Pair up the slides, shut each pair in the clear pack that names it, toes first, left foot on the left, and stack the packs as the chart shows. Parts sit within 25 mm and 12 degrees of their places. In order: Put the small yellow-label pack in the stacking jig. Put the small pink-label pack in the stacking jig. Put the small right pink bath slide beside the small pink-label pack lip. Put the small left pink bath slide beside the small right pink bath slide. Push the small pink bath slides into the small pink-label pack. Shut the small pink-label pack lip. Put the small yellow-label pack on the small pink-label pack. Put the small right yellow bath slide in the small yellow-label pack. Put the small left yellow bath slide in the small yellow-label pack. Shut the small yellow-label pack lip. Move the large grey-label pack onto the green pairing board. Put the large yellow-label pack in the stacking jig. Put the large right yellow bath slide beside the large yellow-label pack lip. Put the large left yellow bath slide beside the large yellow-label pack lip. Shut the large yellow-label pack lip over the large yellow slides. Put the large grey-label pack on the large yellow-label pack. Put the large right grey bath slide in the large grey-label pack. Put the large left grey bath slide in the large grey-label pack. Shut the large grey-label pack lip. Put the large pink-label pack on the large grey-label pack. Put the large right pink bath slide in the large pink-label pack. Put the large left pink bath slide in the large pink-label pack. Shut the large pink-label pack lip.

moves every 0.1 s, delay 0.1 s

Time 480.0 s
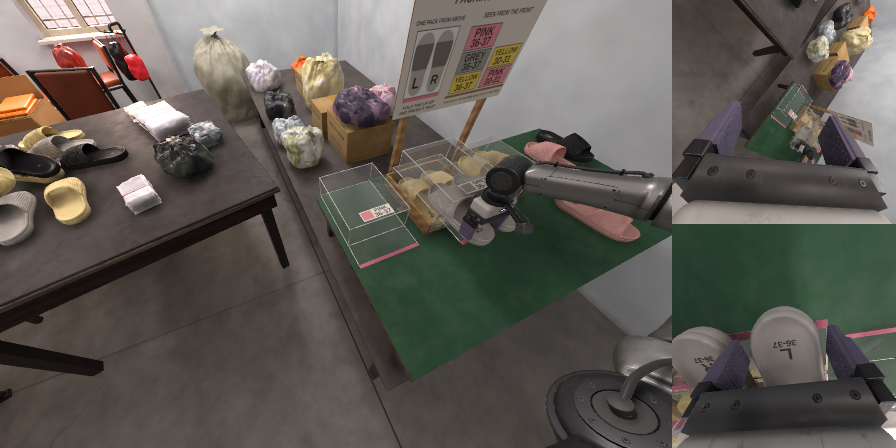C552 R604633347505599489408501462094e644558289 L415504276494576564545444570094e393520188 E464552

R526495483508500504500e513475468
R530501481509500504500
R530503481509500504500
R527506484509500504500
R523509488508500503500
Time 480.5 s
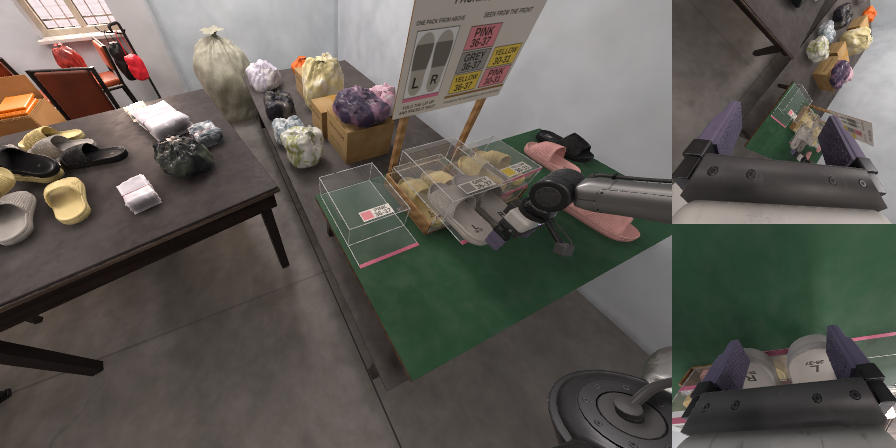C552 R617633339498600504408500462094e649547274 L415504276494576564544444570094e393520188 E464552

R513516494505500502500
R503520501502500501500
R495514514504500502500
R490504525508500504500
R489499529510500504500
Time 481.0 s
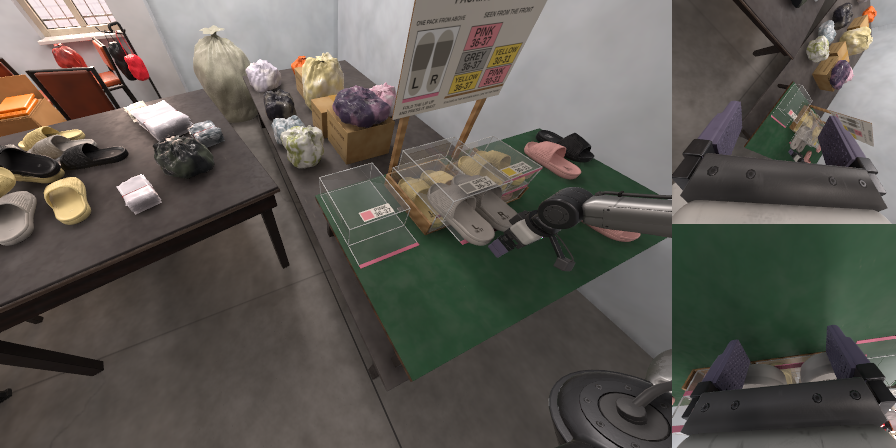C552 R620640342493598516408500462094e650548272 L415504276494576564544444570094e393520188 E464552

R487498529510500504500
R487497530511500504500
R487498530511500504500
R488498529510500504500
R488498529510500504500
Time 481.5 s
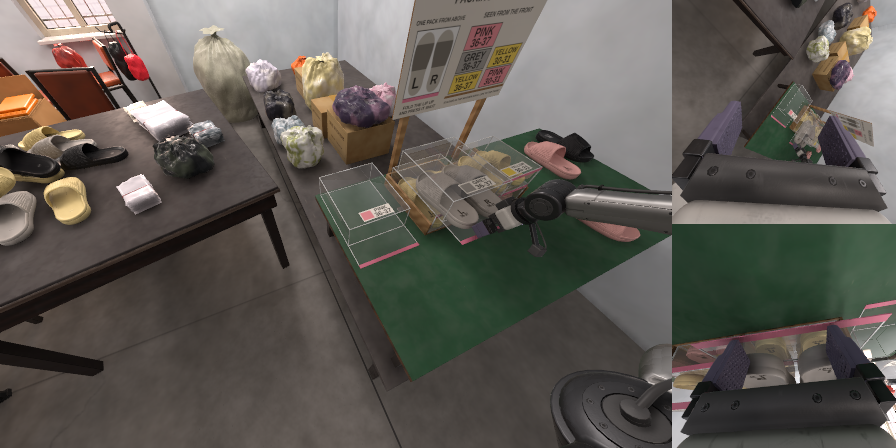C552 R613639358485593534408500462094e649554278 L415504276494576564544444570094e393520188 E464552

R488498530510500504500
R488498527510500504500
R493498517
R499499503
R507499484498500499500e505496489
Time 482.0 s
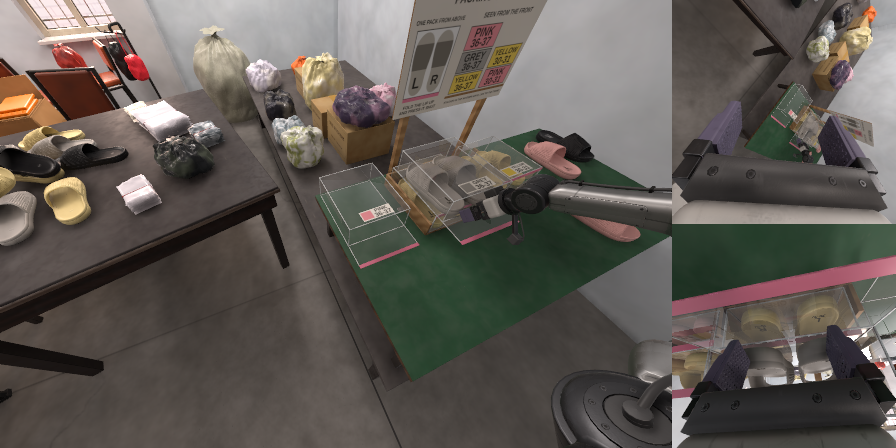C552 R609638369481587546408500462094e648558283 L415504276494576564545444570094e393520188 E464552

R513498468495500498500
R516497462493500497500
R517498462492500497500
R515498466493500498500
R512498469494500498500
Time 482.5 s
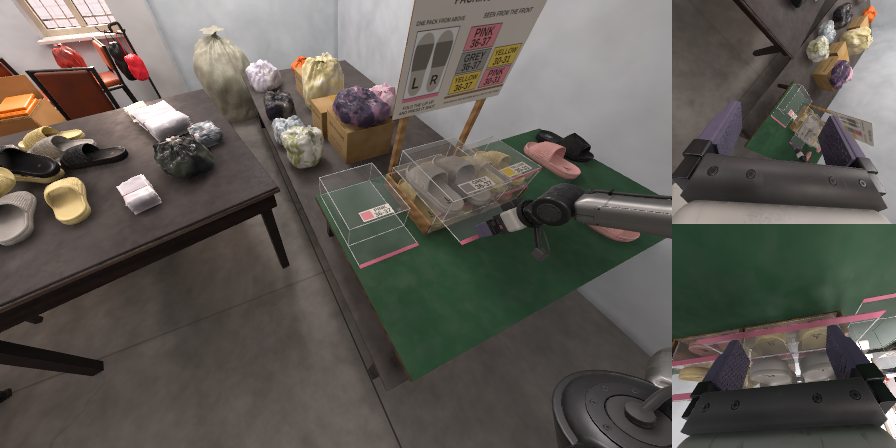C552 R617637350485592536408500462094e651549271 L415504276494576564545444570094e393520188 E464552

R509499477496500498500
R506499487497500499500
R502499495
R500500499
hold
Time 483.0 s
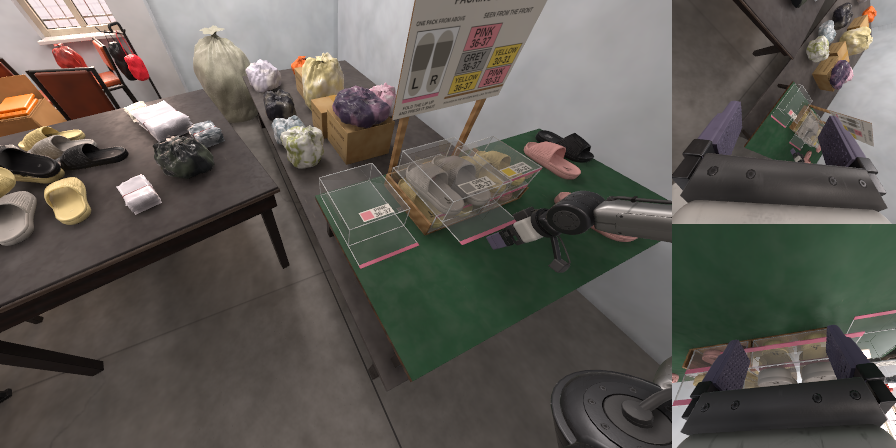C552 R619636343487594532408500462094e652546267 L415504276494576564544444570094e393520188 E464552

hold
R500507501
R500513501500499500500
R500516501
R500516501
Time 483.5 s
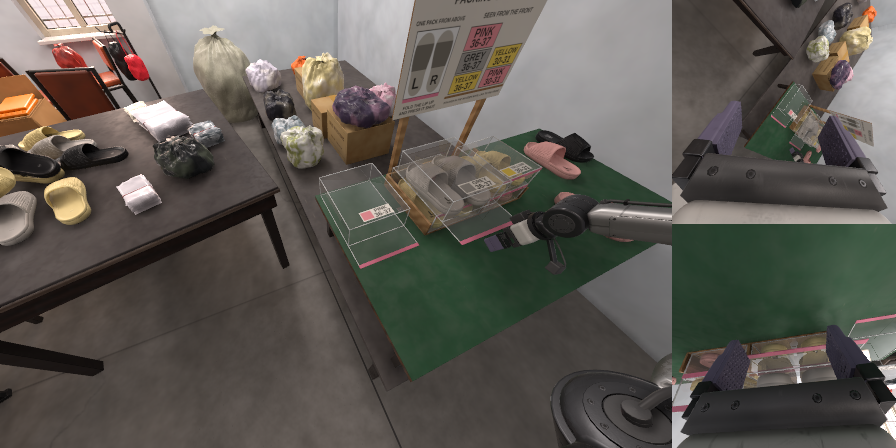C552 R620641344486594531408500461094e651548269 L415504276494576564544444570094e393520188 E464552

R499516501
R499515501
R499510503
R498503506
R497499508
